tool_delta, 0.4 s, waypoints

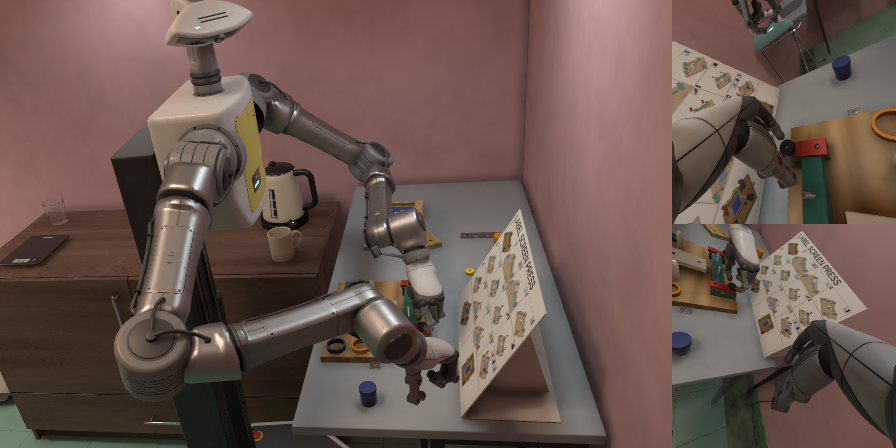R 89 770 816, 0 100 0, 76 0 65, 17, tips 16 27 122, 17 75 123, 7 47 80, -11 43 71. L 114 857 1128, -1 100 1, -29 -2 96, 17, tips 16 -28 122, 18 -74 123, 7 -47 80, -11 -44 71. Base. Camera 922, -5 45 89, 99 11 0

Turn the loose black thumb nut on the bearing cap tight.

R499500500t501501500i500500500m500500500r500500500 L504499500502500394499t500499500i499500500m500500500r500500500 B500500500
